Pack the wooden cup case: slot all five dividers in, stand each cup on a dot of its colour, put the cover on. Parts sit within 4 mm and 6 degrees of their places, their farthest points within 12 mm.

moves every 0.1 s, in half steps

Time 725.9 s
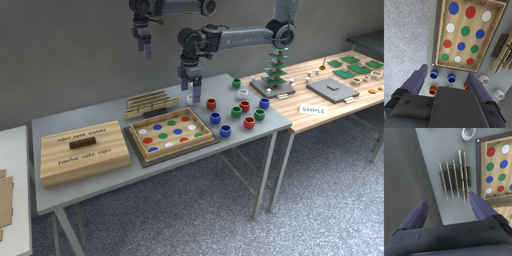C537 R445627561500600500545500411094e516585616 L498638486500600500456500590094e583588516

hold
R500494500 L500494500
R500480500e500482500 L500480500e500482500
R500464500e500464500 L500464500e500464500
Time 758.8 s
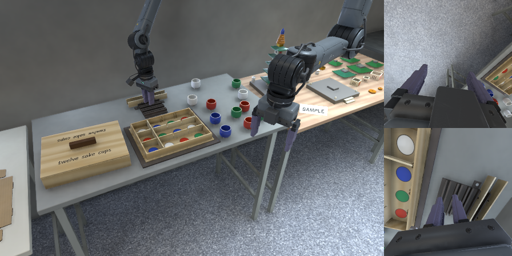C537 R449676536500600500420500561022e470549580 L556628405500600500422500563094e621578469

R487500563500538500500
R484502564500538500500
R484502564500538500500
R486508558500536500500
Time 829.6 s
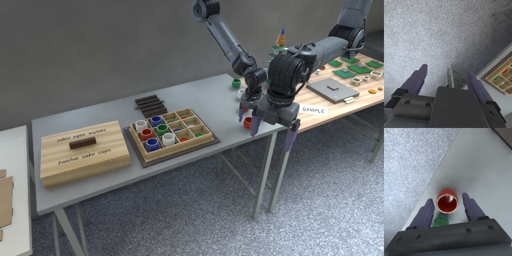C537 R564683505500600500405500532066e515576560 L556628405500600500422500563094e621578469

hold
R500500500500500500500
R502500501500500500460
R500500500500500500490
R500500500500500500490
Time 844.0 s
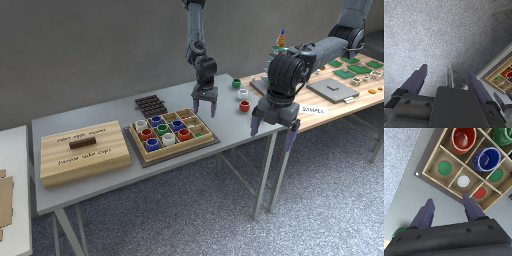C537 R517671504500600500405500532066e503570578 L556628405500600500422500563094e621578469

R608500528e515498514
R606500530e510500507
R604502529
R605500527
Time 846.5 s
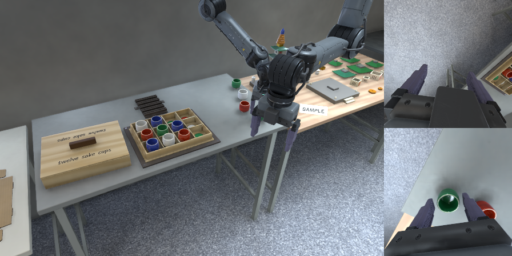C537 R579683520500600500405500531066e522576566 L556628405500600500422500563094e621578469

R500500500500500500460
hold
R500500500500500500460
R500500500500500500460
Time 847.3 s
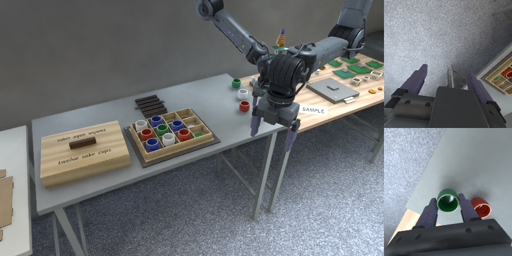C537 R579676520500600500405500532050e519576568 L556628405500600500422500563094e621578469

R486424498e463490523
R454442495
R419466492
R399484489500500500500
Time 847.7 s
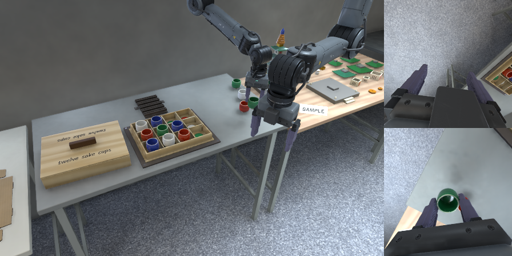C537 R567665519500600500405500532049e509572574 L556628405500600500422500563094e621578469

R399496491
R401500491
R399500489
R397500488
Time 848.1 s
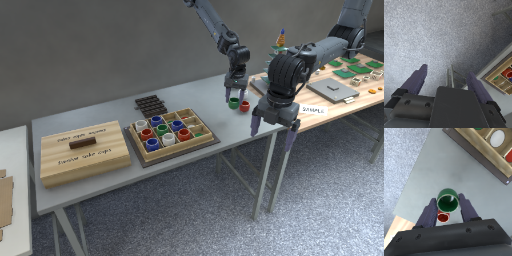C537 R545665517500600500405500531049e503567584 L556628405500600500422500563094e621578469

R399500489e498484531
R399500491
R401500491
R397500490
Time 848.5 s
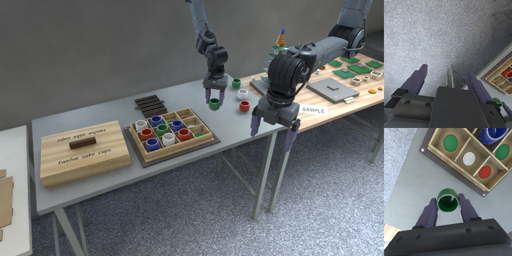C537 R522665515500600500405500531049e502564589 L556628405500600500422500563094e621578469

R399500489
R399500489
R399500489e487502486
R399500491e484502483
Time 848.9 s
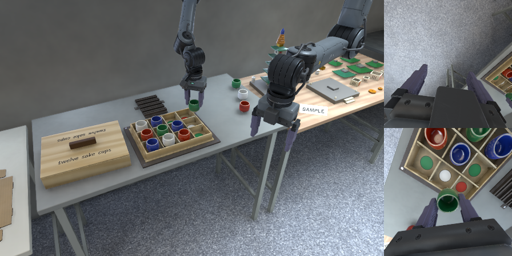C537 R500665513500600500405500532049e500564587 L556628405500600500422500563094e621578469

R401500491e477502477
R399504489e471502471
R408512489e469502469
R433524494e477504471
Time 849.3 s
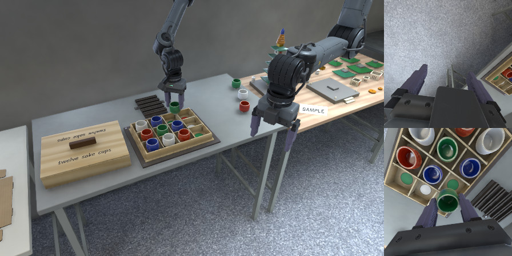C537 R479667511500600500405500532049e494565581 L556628405500600500422500563094e621578469

R461532498
R486522498
hold
R500500500
hold
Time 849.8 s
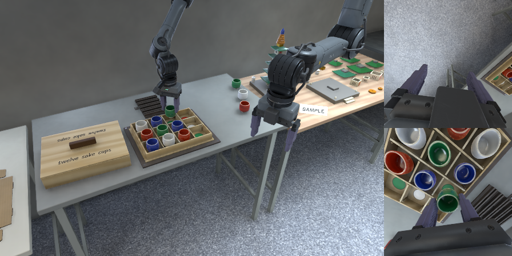C537 R476671511500600500405500531049e492565578 L556628405500600500422500563094e621578469

R500502500
R500514500
R502528501
R502532501
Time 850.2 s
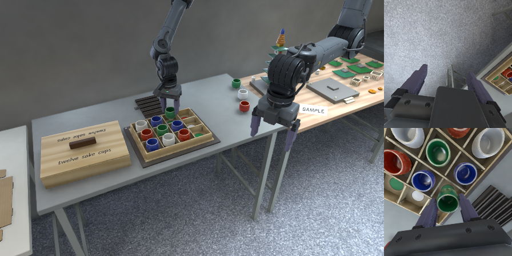C537 R476674511500600500405500531049e492566577 L556628405500600500422500563094e621578469

R501532502
R499528502
R500520500
R500510500
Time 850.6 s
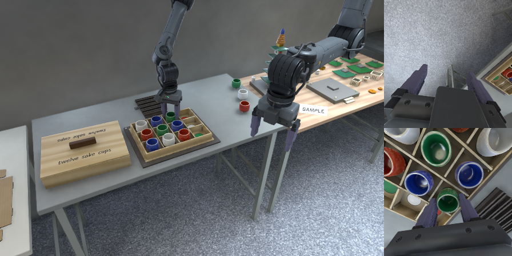C537 R476680511500600500405500531049e492567574 L556628405500600500422500563094e621578469

hold
hold
R499500502500500500516
hold
hold
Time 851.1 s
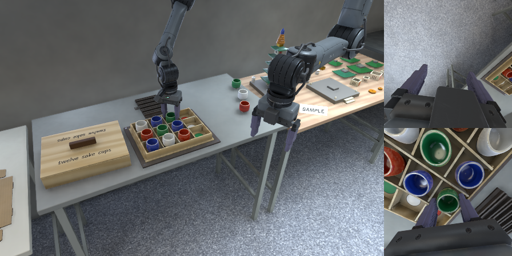C537 R476681511500600500405500531049e492567574 L556628405500600500422500563094e621578469

hold
hold
hold
R501490498
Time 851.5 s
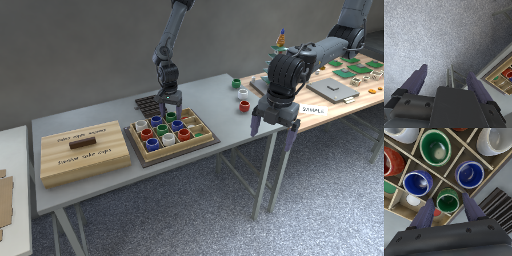C537 R476681511500600500405500531065e492567574 L556628405500600500422500563094e621578469

R501472498
R513460514e505488535
R535460539e513482558
R558472560e516476571
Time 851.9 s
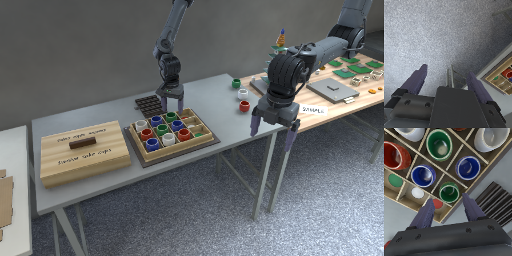C537 R480673515500600500405500531065e493564581 L556628405500600500422500563094e621578469

R569486571e517470573
R574496577e516466569
R577500580e514464562
R576502577e513464558
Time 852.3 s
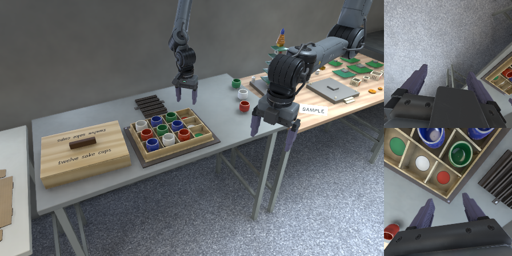C537 R496671531500600500405500532065e497557597 L556628405500600500422500563094e621578469

R576502577e513464551
R576500577e510464546
R576500577e512466541
R576500577e515470535
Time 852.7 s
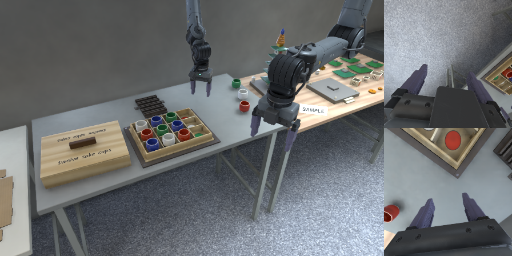C537 R513671548500600500405500532065e499549607 L556628405500600500422500563094e621578469

R576500577e518474532
R576500579e521478529
R574500579e524482525
R576502577e527486522
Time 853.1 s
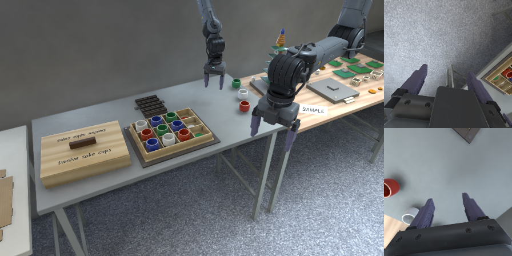C537 R530671565500600500405500532065e504544613 L556628405500600500422500563094e621578469

R576502577e532488519
R576500577e536488518
R576500579e537492515
R576502577e528502506
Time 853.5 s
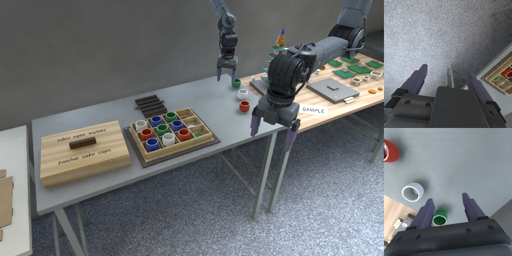C537 R547671582500600500405500532065e512542617 L556628405500600500422500563094e621578469

R574504577e528504504
R563510565
R549520549
R528522526
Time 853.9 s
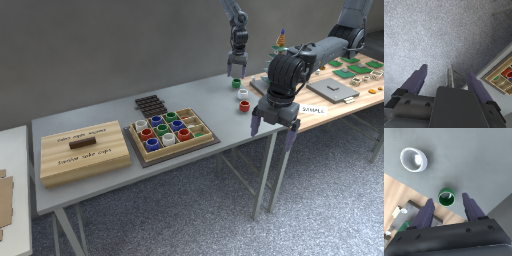C537 R561674596500600500405500531065e519544617 L556628406500600500422500563094e621578469

R510512509
hold
hold
hold
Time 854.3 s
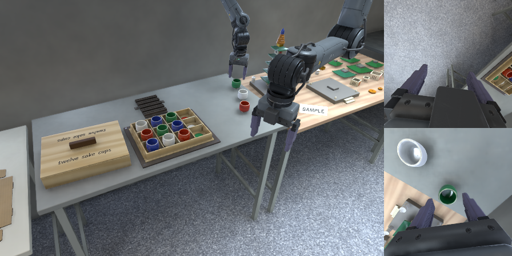C537 R562675598500600500405500532065e521545617 L556628405500600500422500563094e621578469

R498516499
R498532499
R501534496
R501530498
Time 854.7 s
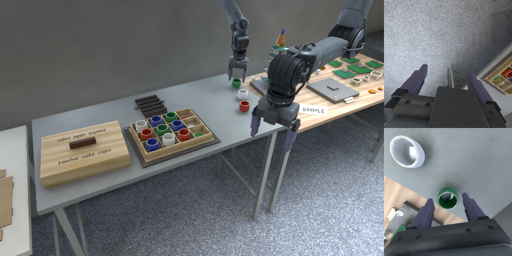C537 R562681597500600500405500532065e523548614 L556628405500600500422500563094e621578469

R500518500
hold
hold
R499500502500500500460
R500500500500500500460
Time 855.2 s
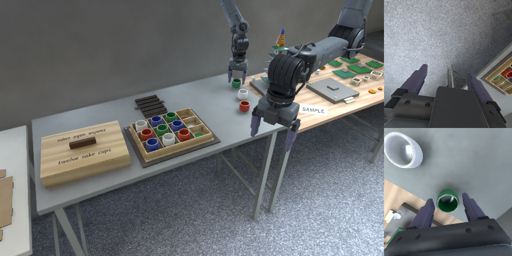C537 R562683597500600500405500531065e524549613 L556628405500600500422500563094e621578469

R500500500500500500460
hold
R500500500500500500460
R500500500500500500490
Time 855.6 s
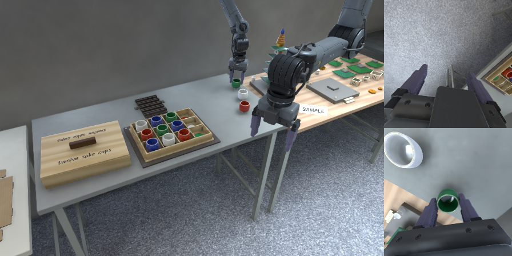C537 R562683597500600500405500531049e524549613 L556628405500600500422500563094e621578469

R500496500500500500490
R500478500500500500490
R500456500
R497432497
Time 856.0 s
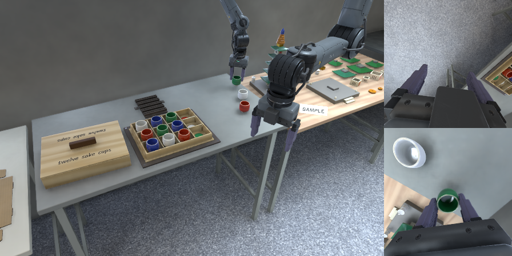C537 R562676597500600500405500532049e521546615 L556628405500600500422500563094e621578469

R492420483e448462521
R476440452e446480506
R460470420
R454488404
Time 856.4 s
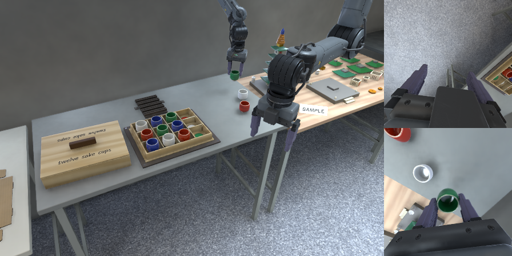C537 R556665585500600500405500532049e511541618 L556628405500600500422500563094e621578469

R455496402
R455500402
R452502404
R452500404
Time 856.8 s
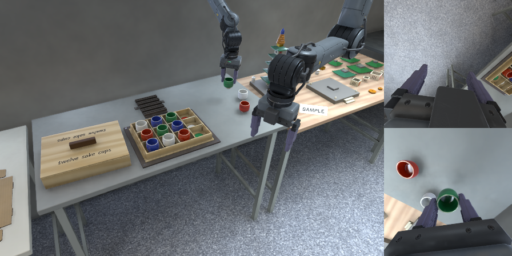C537 R545665564500600500405500531049e506546613 L556628405500600500422500563094e621578469

R453500402
R455500402e499528473
R454500404e508530473
R453500406e509534469
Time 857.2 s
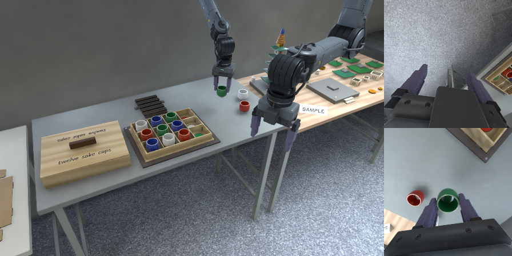C537 R535665542500600500405500531049e505552607 L556628405500600500422500563094e621578469

R452498404e513538462
R455498402e520540458
R454500404e526544451
R454500404e528546445
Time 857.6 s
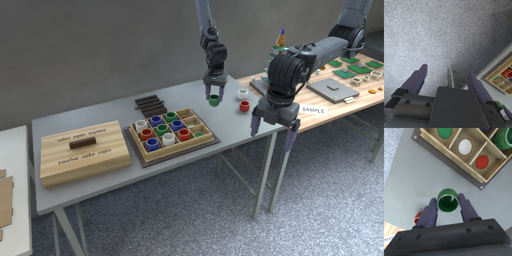C537 R524665521500600500405500531049e509561597 L556628405500600500422500563094e621578469

R454500404e528546437
R454500404e526544430
R454500404e520540422
R454504404e513536416
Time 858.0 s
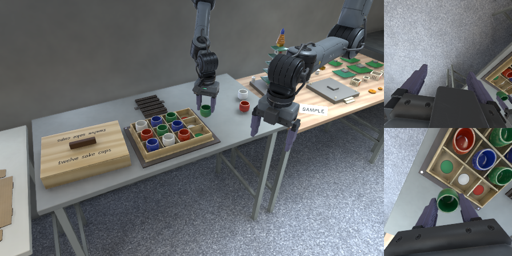C537 R514665500500600500405500531049e514570582 L556628405500600500422500563094e621578469

R457510409
R469522433
R482532462
R492524485
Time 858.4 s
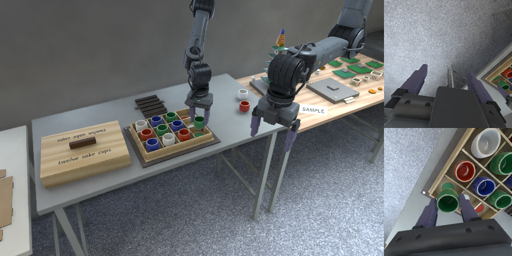C537 R508671487500600500405500531049e513575567 L556628405500600500422500563094e621578469

hold
hold
hold
R500528500
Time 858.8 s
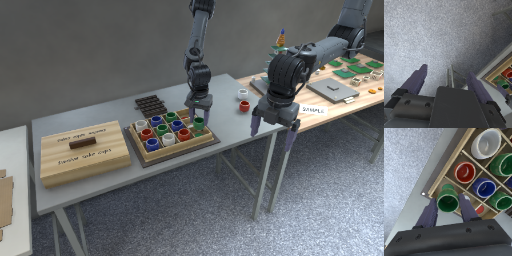C537 R508672487500600500405500531049e512575566 L556628405500600500422500563094e621578469

R500554500
R500546500
R500526500
R499512502
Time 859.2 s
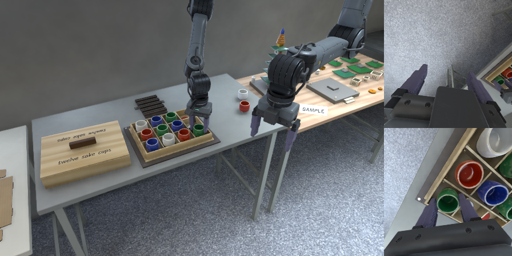C537 R507681487500600500405500531049e510576561 L556628405500600500422500563094e621578469

hold
hold
R500500500500500500516
hold
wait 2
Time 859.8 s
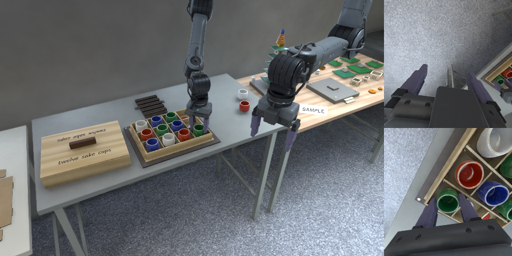C537 R507681487500600500405500531056e510576561 L556628405500600500422500563094e621578469

hold
hold
R502490501
R500472500e510500515
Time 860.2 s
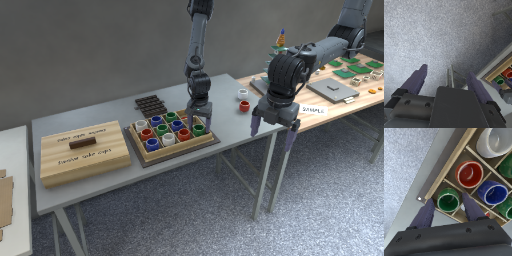C537 R508679487500600500405500531065e510575562 L556628405500600500422500563094e621578469

R510460515
R532458542
R549470570
R559488585
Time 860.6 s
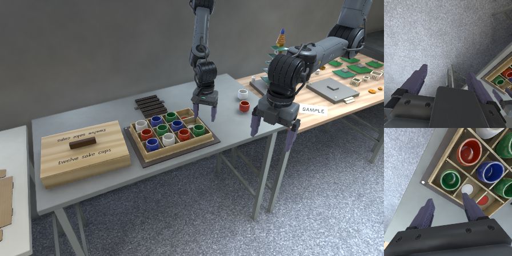C537 R515671498500600500405500531065e512573574 L556628405500600500422500563094e621578469

R565498589e499472572
R565500589e496470567
R567500589e488470559
R564502591e484470551
